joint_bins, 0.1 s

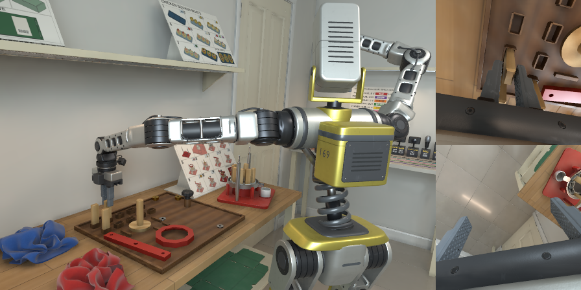R joints -22 143 53 83 -42 108 -144, 378 -244 518, 0 0 -100, 0 100 0, 110. L joints 67 80 -86 49 -81 73 -82, 338 678 85, 0 0 -100, -76 -65 0, 19. Torso joints 465. Base. Camera -788 583 522, 95 -26 -20, -26 -97 4

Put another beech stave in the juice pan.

128 128 128 128 128 128 128 255 128 128 128 128 128 128 128 0 128 128 128 128
